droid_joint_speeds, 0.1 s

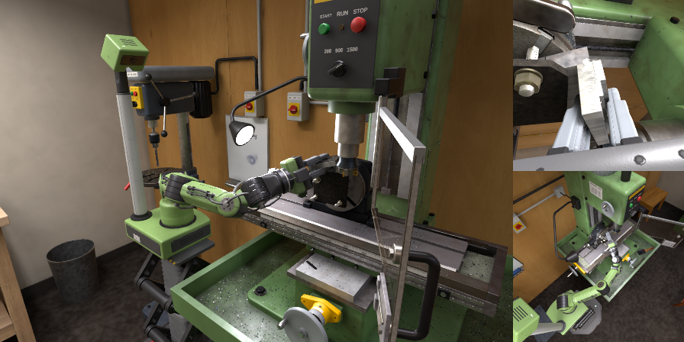R joints -55 -71 -113 59 -45 25 25, 134 -609 450, 86 -45 26, -9 36 93, 24. Torso joints 246. Camera -622 -1016 695, 71 63 -30, 66 -75 -2

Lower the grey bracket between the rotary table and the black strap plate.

[-0.01, 0.03, 0.04, 0.01, 0.23, 0.00, 0.26, 0.80, 0.000]
